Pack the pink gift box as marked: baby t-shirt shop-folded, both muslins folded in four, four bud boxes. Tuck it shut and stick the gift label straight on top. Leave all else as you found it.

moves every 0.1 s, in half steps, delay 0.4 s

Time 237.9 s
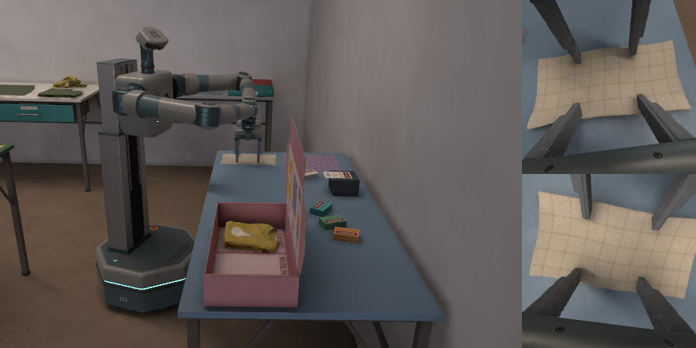C520 R492691802499599512600500503094e451614719 L492689826501587452400500497094e478613941

R496508499 L497508498
R496508499 L497508498
R498510499 L497508498500500500503
R498510499500500500497 L498510499500500500497
R497508500 L498508499
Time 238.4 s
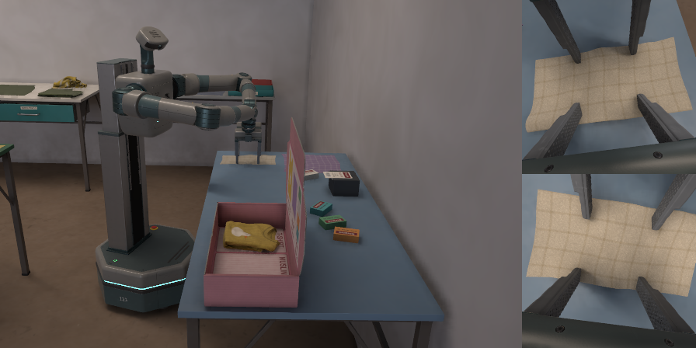C520 R492693802499599512600500503094e451615720 L492691826501588452400500497094e478614940

hold
hold
R497506498500500500496 L498508499502500501495
hold
L497506500
hold
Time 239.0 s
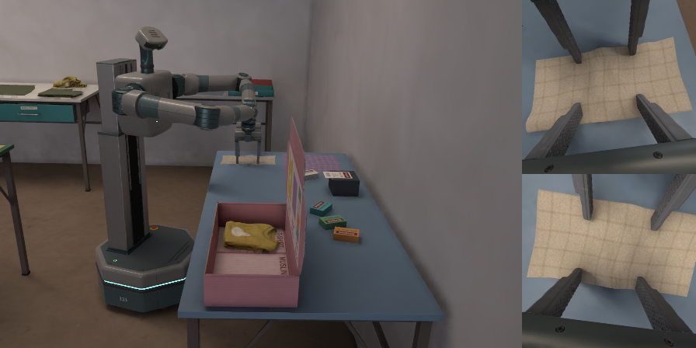C520 R492693802499599512600500504091e451615720 L492692826501587451400500497092e478614941

R498506499500500500495 L497506500502500501496
hold
hold
hold
R497506498500500500496 L496508499500500500496
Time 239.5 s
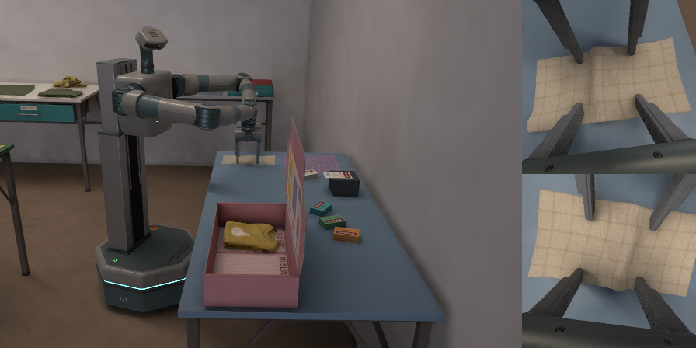C520 R492693802499599512600500504088e451615720 L492692826501587451400500497087e478614940

hold
hold
L497506500
R497506498502500501496 L497506500503500500496
hold
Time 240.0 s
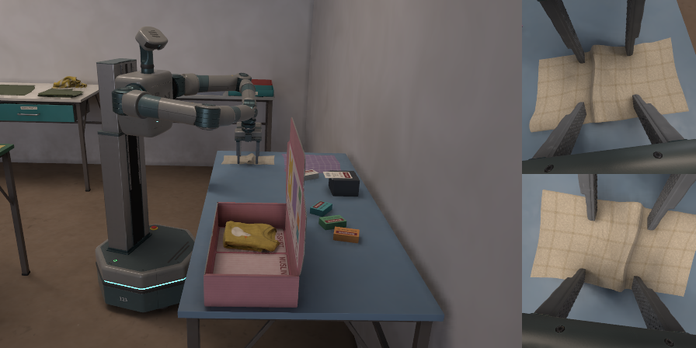C520 R492693802499599512600500504079e451615720 L492692826502587451400500497080e478614941

L498508499
R498506499500500500500
R498506499500500500495 L498506499502500501495
hold
hold
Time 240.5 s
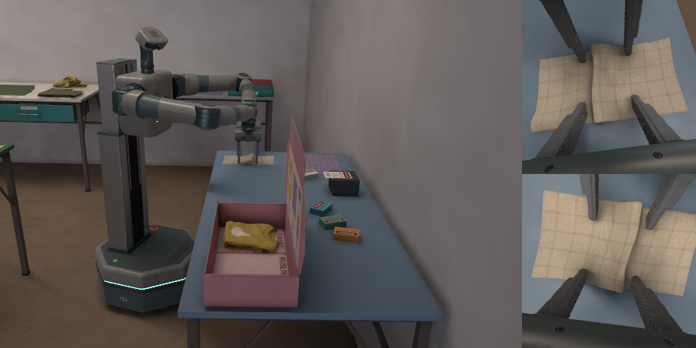C520 R492693802499599512600500504075e451615720 L492692826502587451400500497076e478614941

R496508499
R496506499500500500496 L496508499500500500496
hold
L496506499
hold
R497508498500500500496 L497508500502500501496
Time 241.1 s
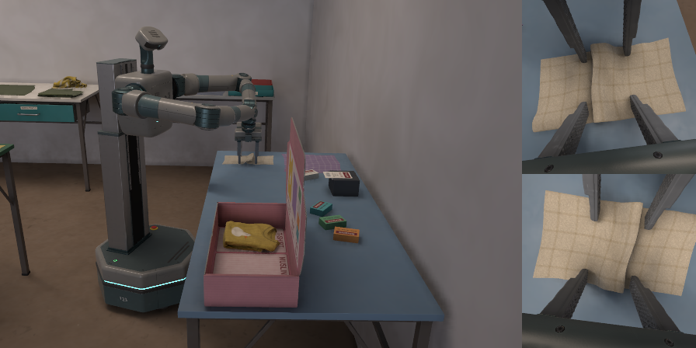C520 R492693802499599512600500504071e451615720 L492692826501587452400500497071e478614940

R497506498
hold
L497506500
R498506499500500500496 L497508500502500501496
hold
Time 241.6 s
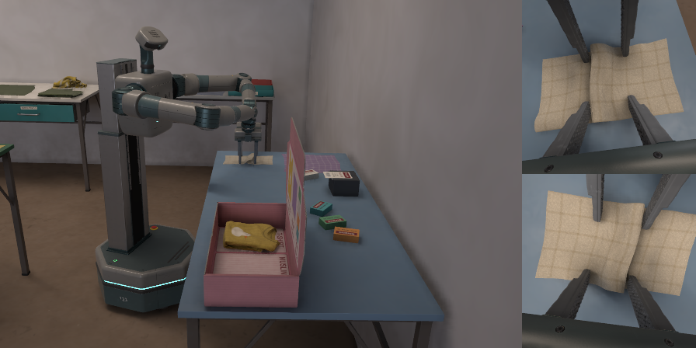C520 R492693802499599512600500504063e451615720 L492692826501587451400500497063e478615941

hold
hold
R498508499500500500495 L496506499502500501495
hold
R497506498 L496508499
hold
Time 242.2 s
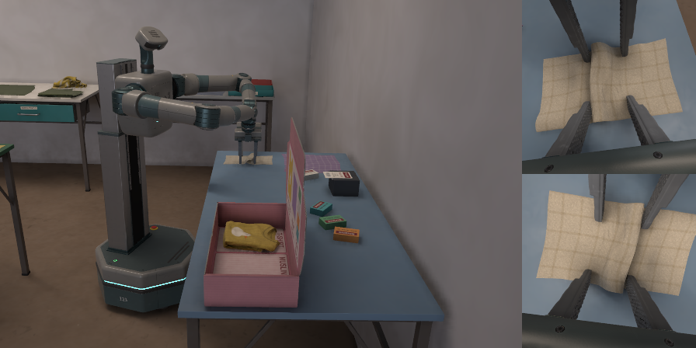C520 R492693802499599512600500504060e451615720 L492692826501587451400500497060e478615941

R497506498502500501496 L496508499500500500496
hold
hold
R498506499500500500500
R498506499500500500496 L497508500502500501496
hold
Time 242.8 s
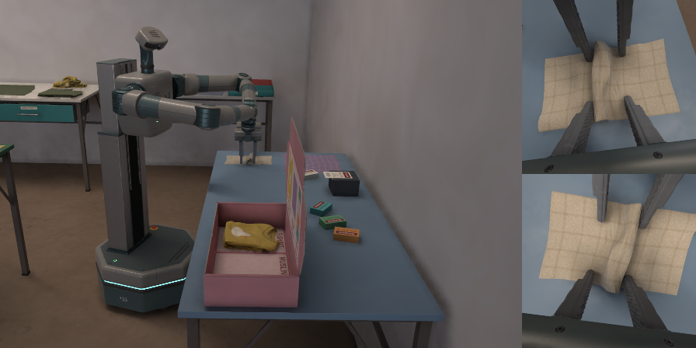C520 R492693802499599512600500504051e451615720 L492692826501587451400500497052e478615941

hold
hold
R497506498500500500495 L498508499503500500495
hold
hold
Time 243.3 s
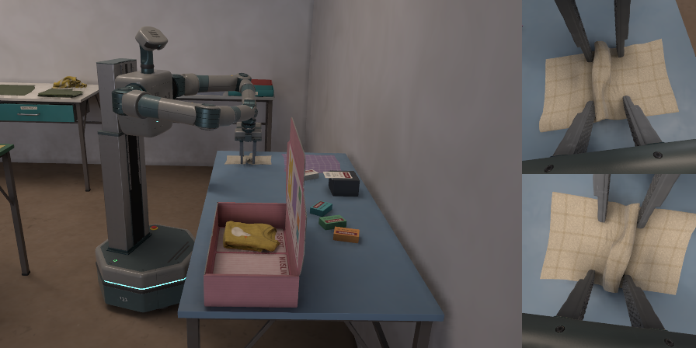C520 R492693802499599512600500504047e451615720 L492692826501587451400500497048e477615941

hold
R497508498500500500496 L497506500500500500496
hold
R497506498 L497508500
hold
